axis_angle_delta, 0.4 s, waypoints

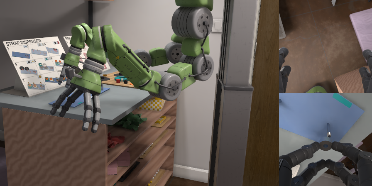R 657 -66 99, 33 10 -94, -29 96 0, 18, tips 18 -16 147, 18 18 146, -18 6 146, -18 -6 146. L 425 542 132, 30 29 -91, 82 -57 8, 126, tips 18 74 147, 18 -74 147, -18 -74 147, -18 74 147. Base. Camera 144 1447 449, 10 -97 -24, -99 -10 3

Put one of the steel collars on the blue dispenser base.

right position: -0.2 0.7 -1.3; rotation: 0.16 -0.24 0.96 0.5; gripper: 0.3; thumb: 0.0 0.7 -0.2; index: 0.0 -0.9 -0.3; middle: 0.0 -0.9 -0.4; ring: 0.0 0.9 -0.4
left position: 0.0 0.0 0.0
base: 0.0 0.0 0.0
